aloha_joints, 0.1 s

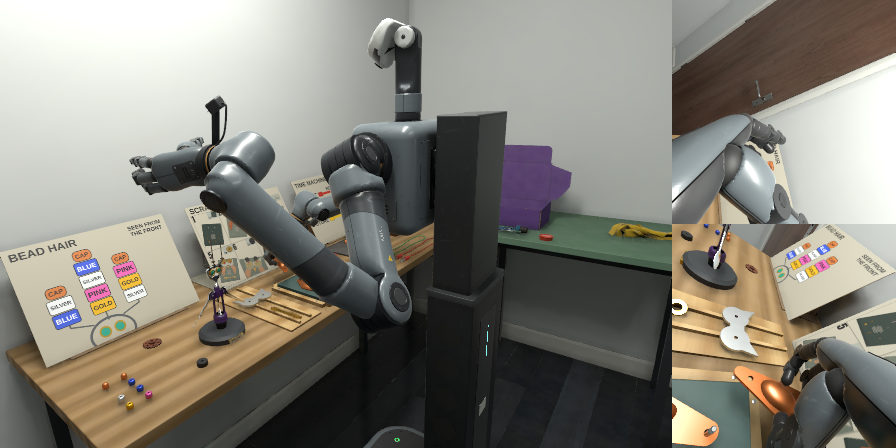R joints 43 43 -68 110 41 -48 21, 510 17 873, 2 0 -100, 56 83 1, 18, tips 17 22 108, 26 69 109, 6 44 69, -13 41 61. L joints -30 20 83 131 -81 67 -102, 283 491 1298, 88 -46 9, -47 -82 33, 96, tips 17 13 122, 29 -106 123, 6 -107 125, -18 -107 121. Torso joints 710. Base. Camera -451 915 1378, 60 -75 -28, -79 -62 -4
[-0.527, 0.347, 1.456, 2.282, -1.420, 1.173, -1.778, 1.00, 0.017, 0.013, 0.122, 0.029, -0.106, 0.123, 0.006, -0.107, 0.125, -0.018, -0.107, 0.121, 0.751, 0.752, -1.195, 1.915, 0.724, -0.846, 0.373, 0.19, 0.017, 0.022, 0.108, 0.026, 0.069, 0.109, 0.006, 0.044, 0.069, -0.013, 0.041, 0.061, 0.710, 0.000, 0.000, 0.000]

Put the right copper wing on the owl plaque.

[-0.527, 0.347, 1.457, 2.281, -1.420, 1.173, -1.778, 1.00, 0.017, 0.013, 0.122, 0.029, -0.106, 0.124, 0.006, -0.107, 0.125, -0.018, -0.107, 0.121, 0.791, 0.904, -1.232, 2.001, 1.024, -0.754, 0.029, 0.03, 0.018, 0.024, 0.107, 0.026, 0.066, 0.108, 0.006, 0.044, 0.070, -0.013, 0.041, 0.061, 0.710, 0.000, 0.000, 0.000]
